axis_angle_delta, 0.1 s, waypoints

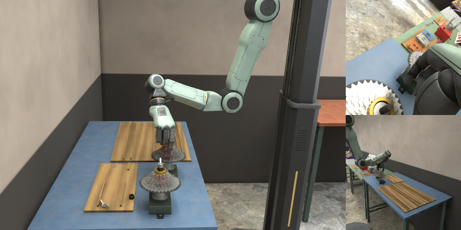R 438 230 160, 0 0 -100, -39 92 0, 42, tips 15 15 145, 20 100 147, 8 52 90, -13 49 80. Base. Camera 298 1452 678, 9 -95 -30, -99 -10 2

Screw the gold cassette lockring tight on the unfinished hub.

position: -1.4 -1.8 -0.1; rotation: 0.23 0.24 -0.94 0.8; gripper: 4.7; thumb: 0.3 -0.4 0.1; index: 0.0 0.0 0.0; middle: 0.0 0.0 -0.1; ring: 0.0 0.0 0.0
base: 0.0 0.0 0.0
